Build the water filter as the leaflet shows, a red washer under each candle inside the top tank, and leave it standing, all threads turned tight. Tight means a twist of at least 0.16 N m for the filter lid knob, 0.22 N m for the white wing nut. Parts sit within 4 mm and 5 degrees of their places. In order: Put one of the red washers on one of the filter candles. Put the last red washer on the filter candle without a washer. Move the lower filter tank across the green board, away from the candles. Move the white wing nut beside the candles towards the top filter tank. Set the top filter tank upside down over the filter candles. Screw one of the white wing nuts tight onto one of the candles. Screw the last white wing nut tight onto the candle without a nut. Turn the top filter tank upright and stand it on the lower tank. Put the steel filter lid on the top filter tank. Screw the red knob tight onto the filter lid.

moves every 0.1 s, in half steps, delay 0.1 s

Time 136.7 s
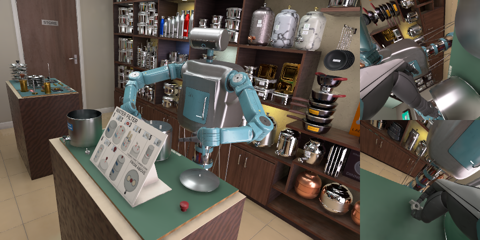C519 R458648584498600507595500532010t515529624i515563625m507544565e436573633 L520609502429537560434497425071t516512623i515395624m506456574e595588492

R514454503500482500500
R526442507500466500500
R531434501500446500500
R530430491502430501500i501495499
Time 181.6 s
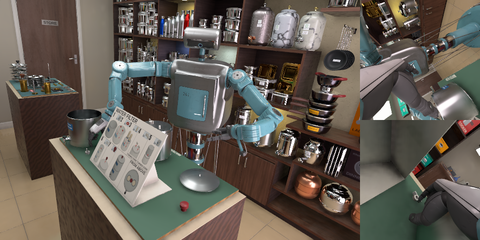C519 R398645538487599504434494426026t515518624i515576625m506543574e413556615 L548609511413537531465497406071t516512623i515395624m506456574e621588528

hold
hold
R500502500
hold
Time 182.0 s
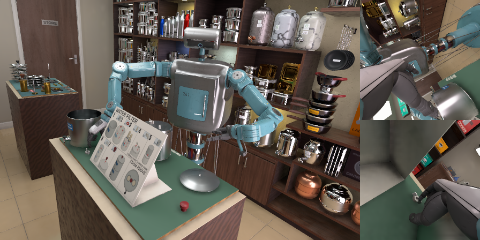C519 R398645537487599503433493426026t515518624i515576625m506543574e413557615 L548609511413537531465497406071t516512623i515395624m506456574e621588528

hold
hold
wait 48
R483500482
R466502466
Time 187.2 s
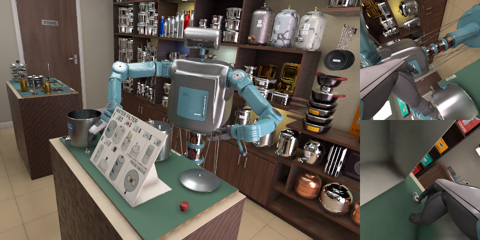C519 R397645537487599503433493426026t515518624i515576625m506543574e413557615 L548609511413537531465497406071t516512623i515395624m506456574e621588528

R463506462
R469510468
R483516482
R494520494
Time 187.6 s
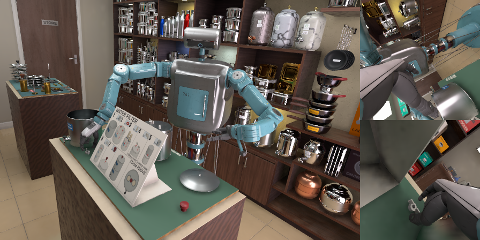C519 R390647530487599503433494426026t515518624i515576625m506543574e416560608 L548609511413537531465497406071t516512623i515395624m506456574e621588528

R498524499
R500522500
R500512500
hold
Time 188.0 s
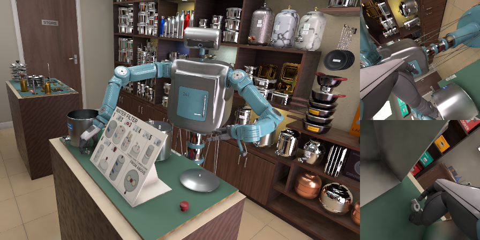C519 R390651529487599503433493426027t515518624i515576625m506543574e418563606 L548609511413537531465497406071t516512623i515395624m506456574e621588528

hold
Rt501500501
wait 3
R499508502t500505500i500496500
hold
Rt500506500i500496501
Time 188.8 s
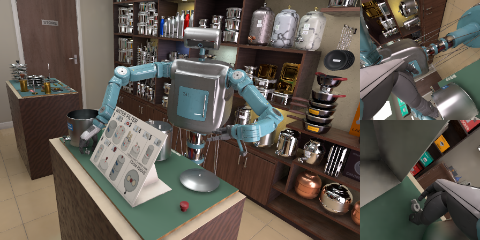C519 R390650529487599503433494426026t515518625i515575625m506543574e418563606 L548609511413537531465497406071t516512623i515395624m506456574e621588528

Rt501506500i500496501
Rt501506499i500495500
Rt501507499i500493499
Rt501507499i500493499
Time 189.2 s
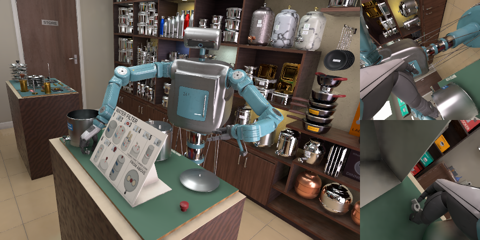C519 R390650530488599503433494426022t514519625i515570626m506543574e418563606 L548609511413537531465497406071t516512623i515395624m506456574e621588528

Ri500495500
Ri500496500
Ri500496500
Rt501507500i501495500
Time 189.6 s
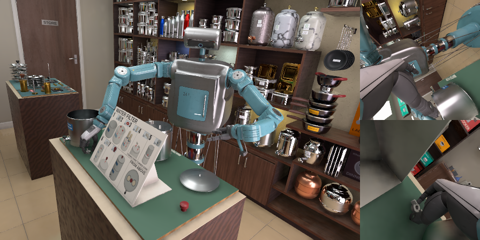C519 R390650530488599503433494426018t514520625i515563625m506543574e418563606 L548609511413537531465497406071t516512623i515395624m506456574e621588528

Rt501503500i501496500
Ri501495500
Ri500495500
Ri500495500
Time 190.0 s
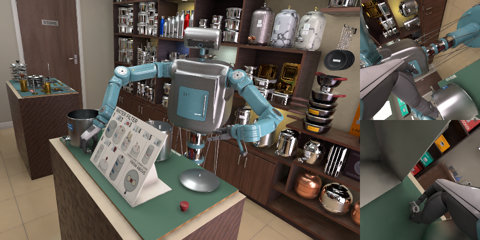C519 R390650530488599503433494426016t514519625i516558625m506543574e418563606 L548609511413537531465497406071t516512623i515395624m506456574e621588528

Ri501495500
Rt501508499i501497499
Rt501514498i501493497m500500498
Rt502519496i502489495m500500497
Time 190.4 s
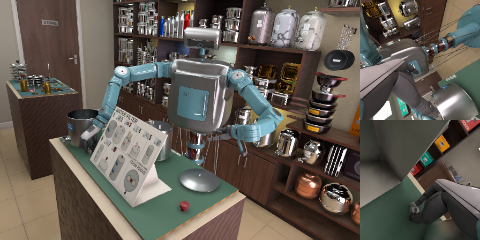C519 R390650529488599503433494426014t514519625i517554626m506543574e418563606 L548609511413537531465497406071t516512623i515395624m506456574e621588528

Rm500500497
Rt502519496i501489496m500500497
Ri501489495m500500497
Ri502488495m500500497
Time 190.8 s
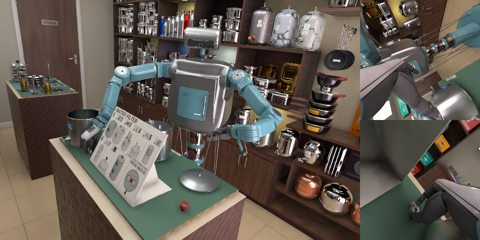C519 R390650530488599503433494426012t514521625i517553625m506543570e418563606 L548609511413537531465497406071t516512623i515395624m506456574e621588528

Rm500500497
hold
Rm500500497
hold
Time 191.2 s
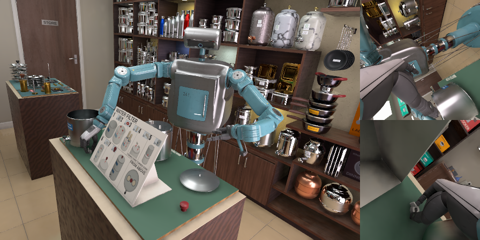C519 R390651529488599503433494426012t514522625i517553625m506543566e418563606 L548609511413537531465497406071t516512623i515395624m506456574e621588528

hold
Rm500501498
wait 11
Rt503517496m500501499
hold
hold
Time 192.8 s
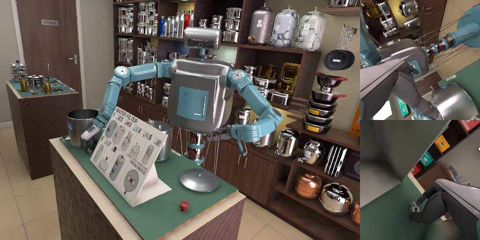C519 R390651529487599503433494426013t515522624i517553625m506545563e418563606 L548609511413537531465497406071t516512623i515395624m506456574e621588528

hold
hold
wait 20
R499500502
R499492502
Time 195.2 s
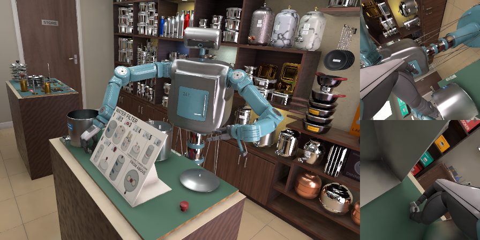C519 R390651530487599503433494426013t515522624i517554625m506545562e418563606 L548609511413537531465497406071t516512623i515395624m506456574e621588528

R497480501
R501470503
R516466517
R529466531
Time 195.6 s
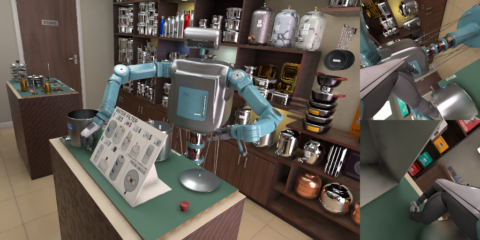C519 R390646530487599503433493426013t515522624i517554625m506545562e416560608 L548609511413537531465497406071t516512623i515395624m506456574e621588528

R532450537
R535430537
R540414539501506498500e483442550
R548408546501512498500
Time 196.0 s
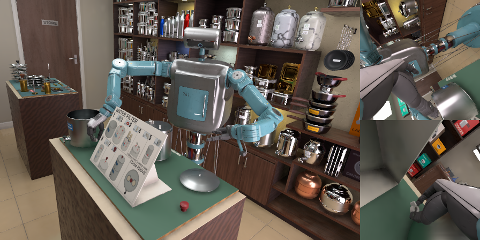C519 R398634538487599502433493426013t515522624i517554625m506545562e412553617 L548609511413537531465497406071t516512623i515395624m506456574e621588528

R561414548503520499500
R576422545503528499500
R589434538503534499500
R598442529501538498500
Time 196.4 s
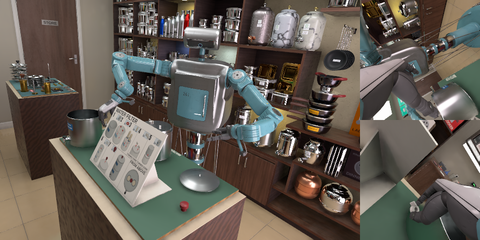C519 R412616548488599505422493438012t515522624i517554625m506545562e410543624 L548609511413537531465497406071t516512623i515395624m506456574e621588528

R606450518503542499500
R611456509503542499500e542470412
R613462497503542499500e555472400
R616466487503542499500e571466395
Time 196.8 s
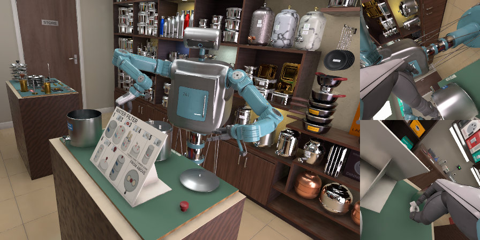C519 R433606551490599508407494463012t515522624i517554625m506545562e416537612 L548609511413537531465497406071t516512623i515395624m506456574e621588528

R616472478503542499500e595448394
R613476470502540501500e615436403
R610478459500538500500e616460414
R606482450501536498500e606496425
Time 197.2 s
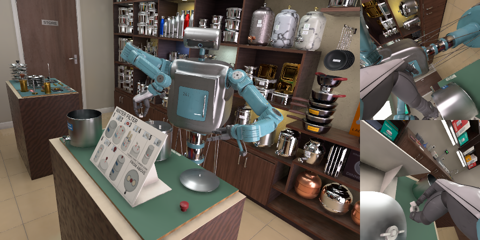C519 R457600546492599511401493492012t515522624i517554625m506545562e435527591 L548609511413537531465497406071t516512623i515395624m506456574e621588528

R602488441501532498500
R596496435500526500500e594548439
R575506445500516500500e567564454
R552516457e546562468 Le500500500
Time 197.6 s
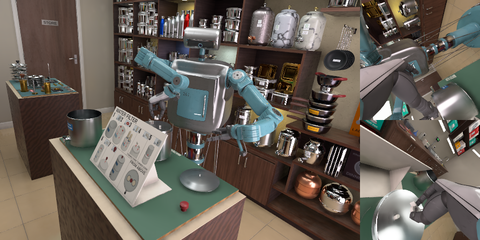C519 R479598534495599513401493514012t515522624i517554625m506545562e457530576 L548609511413537531465497406071t516512623i515395624m506456574e621588528

R524512476498502499500e524536485
Re505516496
R500500500
hold
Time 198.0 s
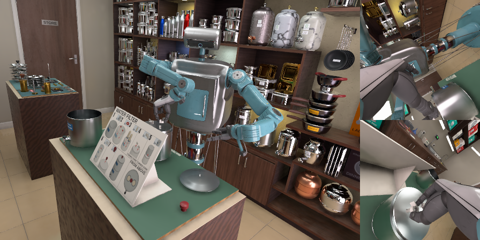C519 R483600530496599513401494516012t515522624i517554625m506545562e463539571 L548609511413537531465497406071t516512623i515395624m506456574e621588528

hold
hold
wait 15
Rt501516497i502486495
hold
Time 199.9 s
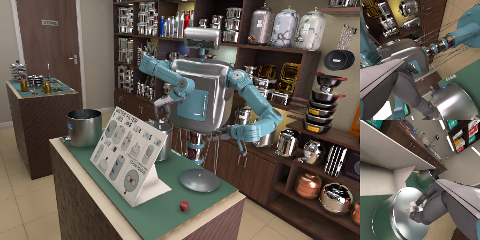C519 R483600530496599512401494516012t515522624i517554625m506545562e463539571 L548609511413537531465497406071t516512623i515395624m506456574e621588528

hold
hold
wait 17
Rt500514497
hold
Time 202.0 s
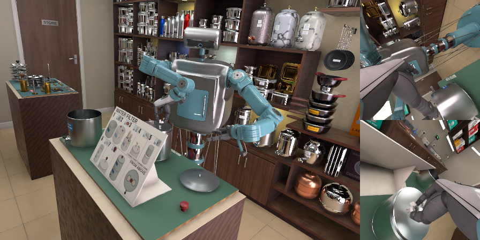C519 R483600530496599512401494516012t515523624i517555626m506545562e463539571 L548609511413537531465497406071t516512623i515395624m506456574e621588528

hold
hold
hold
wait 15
Rt502514497i502484493
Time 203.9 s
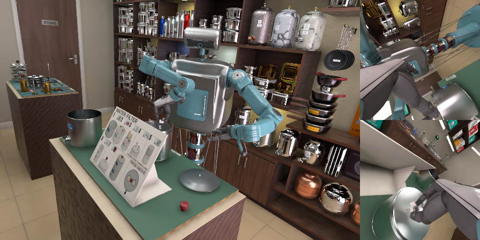C519 R483600530496599512401494516012t514523624i517555626m506545562e463539571 L548609511413537531465497406071t516512623i515395624m506456574e621588528

hold
hold
R496508500
R491516500
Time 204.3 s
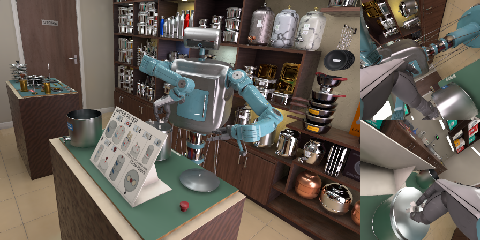C519 R483600530496599512401494516012t515522625i516554625m507545562e463539571 L548609511413537531465497406071t516512623i515395624m506456574e621588528

R491520500e491518500
R494518499e491522500
R497514501e496512500
R499510502e497506501
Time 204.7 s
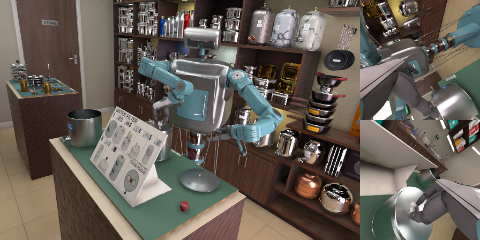C519 R482603529496599512401494516012t515522625i516554625m507545562e462543571 L548609511413537531465497406071t516512623i515395624m506456574e621588528

R500508500
R500504500
hold
hold
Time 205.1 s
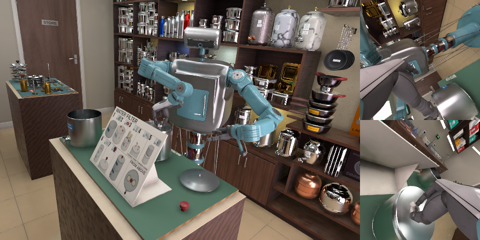C519 R482605530496599512401494516012t515522625i516554625m507545562e461544571 L548609511413537531465497406071t516512623i515395624m506456574e621588528

Rt501511498i502489496
Rt500508499i501493498m500500501
Rm500499502
hold
